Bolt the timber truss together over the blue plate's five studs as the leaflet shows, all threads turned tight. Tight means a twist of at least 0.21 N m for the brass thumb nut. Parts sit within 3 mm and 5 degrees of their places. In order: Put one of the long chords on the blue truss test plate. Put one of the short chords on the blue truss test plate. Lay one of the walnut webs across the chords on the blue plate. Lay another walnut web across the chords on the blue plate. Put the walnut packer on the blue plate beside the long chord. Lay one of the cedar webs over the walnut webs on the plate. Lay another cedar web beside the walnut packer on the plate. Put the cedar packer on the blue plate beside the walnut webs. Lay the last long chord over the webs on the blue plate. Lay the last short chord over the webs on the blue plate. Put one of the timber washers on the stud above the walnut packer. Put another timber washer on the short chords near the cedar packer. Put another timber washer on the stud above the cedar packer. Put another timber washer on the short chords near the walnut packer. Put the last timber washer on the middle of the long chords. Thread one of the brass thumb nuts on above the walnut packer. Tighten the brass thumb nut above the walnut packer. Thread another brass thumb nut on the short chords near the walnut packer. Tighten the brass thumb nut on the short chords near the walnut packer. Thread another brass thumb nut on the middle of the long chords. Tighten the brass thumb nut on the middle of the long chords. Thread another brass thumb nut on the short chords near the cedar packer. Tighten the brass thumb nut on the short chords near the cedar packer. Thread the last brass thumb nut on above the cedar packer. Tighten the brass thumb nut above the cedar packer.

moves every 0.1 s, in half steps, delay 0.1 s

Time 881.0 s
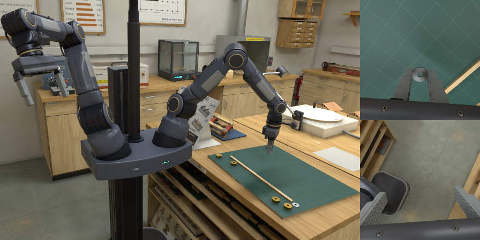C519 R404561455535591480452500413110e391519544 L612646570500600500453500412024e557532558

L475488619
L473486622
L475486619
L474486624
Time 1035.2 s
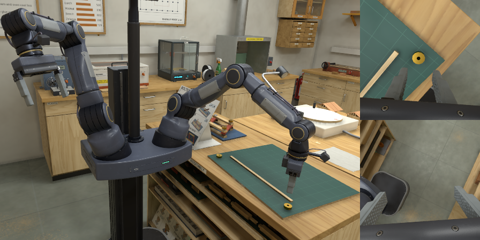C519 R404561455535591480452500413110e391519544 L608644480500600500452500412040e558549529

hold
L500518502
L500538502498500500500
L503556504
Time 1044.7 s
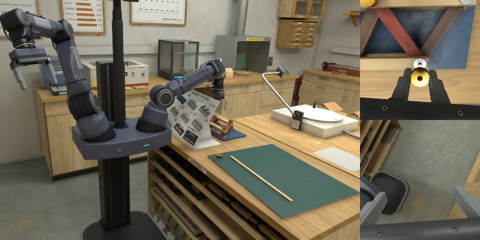C519 R378561498535591480451500413110e366519586 L567645720500600500458500591027e550563648

L500526498
L500520498
L498516498
L498510500
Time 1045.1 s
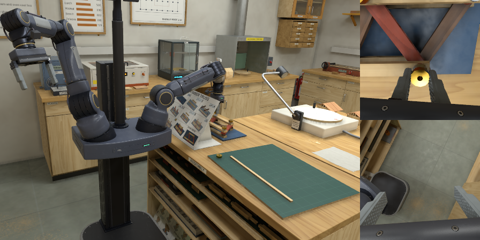C519 R378561498535591480451500413110e366519586 L567651720500600499458500591027e551566648

hold
hold
hold
L498500498502546500500
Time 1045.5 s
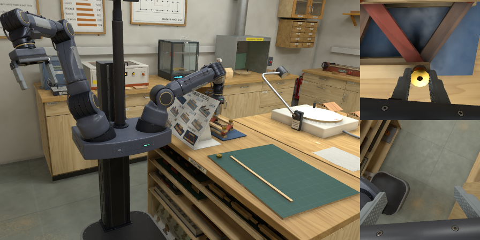C519 R378561498535591480451500413110e366519586 L567651720500600500458500591027e551566649

L498500500502594500500
L498498500500612500500
L498498500502614500500
L498498500502612500500e491488506
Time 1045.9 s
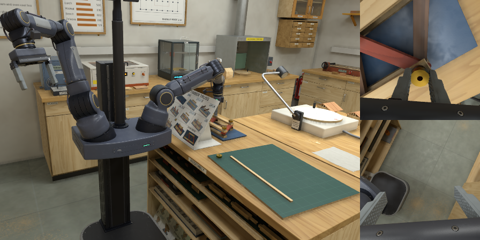C519 R378561498535591480451500413110e366519586 L567651720500600500532500595027e549563651

L498498500502612500500
L498498500502614500500
L498498500502614500500
L498498500502614498500
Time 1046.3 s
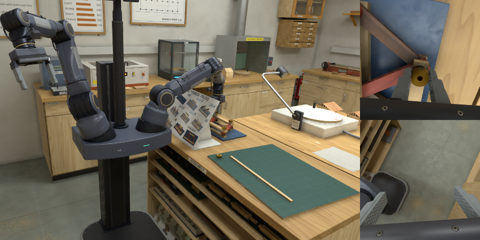C519 R378561498535591480451500413110e366519586 L567652720500600500592500538027e546560653

L500498500502614498500
L500498500502612498500
L500498500502612498500
L500498500502612498500
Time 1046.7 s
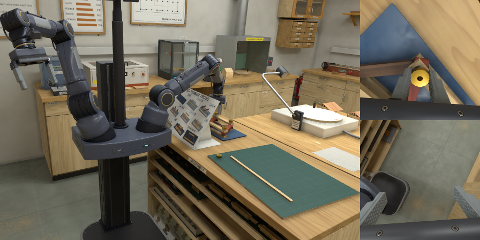C519 R378561498535591480451500413110e366519586 L567652721500600500590500456027e542557655

L500498500500612498500
L500498500500614498500
L500498498502614498500
L500498498502614498500e488490511
